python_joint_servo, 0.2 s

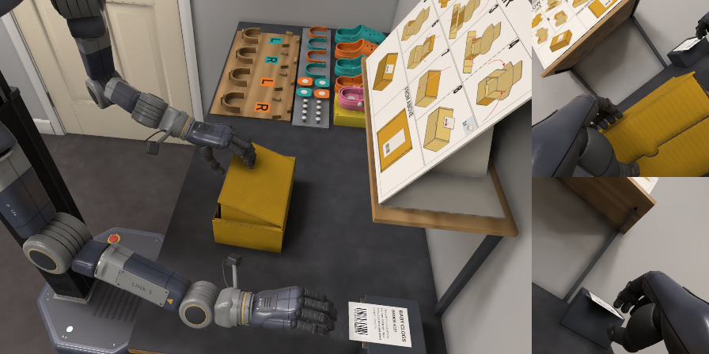R joints 22 24 -15 50 -24 24 29, 703 -279 862, 84 3 -53, 53 1 85, 24, tips 15 27 124, 21 66 125, 4 66 125, -12 67 121, -28 69 109. L joints -64 -8 24 112 -42 -54 49, 461 46 900, 49 -3 -87, -87 3 -49, 70, tips 15 -6 124, 21 -91 125, 4 -91 125, -13 -88 122, -27 -87 109. Torso joints 602. Base. Camera 631 -633 1618, -9 67 -73, 99 16 2
right.servo_j([0.379, 0.425, -0.262, 0.881, -0.412, 0.412, 0.510])
right.gripper.move(0.024)
right.move_thumb(0.015, 0.027, 0.124)
right.move_index(0.021, 0.066, 0.125)
right.move_middle(0.004, 0.066, 0.125)
right.move_ring(-0.012, 0.067, 0.121)
right.move_little(-0.028, 0.069, 0.109)
left.servo_j([-1.125, -0.132, 0.423, 1.960, -0.727, -0.951, 0.847])
left.gripper.move(0.070)
left.move_thumb(0.015, -0.006, 0.124)
left.move_index(0.021, -0.091, 0.125)
left.move_middle(0.004, -0.091, 0.125)
left.move_ring(-0.013, -0.088, 0.122)
left.move_little(-0.027, -0.087, 0.109)
torso.move(0.602)
base.move(0.000, 0.000, 0.000)

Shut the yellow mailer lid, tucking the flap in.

right.move_thumb(0.015, 0.028, 0.124)
right.move_index(0.021, 0.066, 0.126)
right.move_little(-0.028, 0.070, 0.109)
left.servo_j([-1.122, -0.123, 0.420, 1.962, -0.658, -1.015, 0.794])
left.gripper.move(0.064)
left.move_thumb(0.015, -0.008, 0.124)
left.move_index(0.021, -0.087, 0.125)
left.move_middle(0.005, -0.086, 0.125)
left.move_ring(-0.013, -0.086, 0.122)
left.move_little(-0.027, -0.089, 0.109)
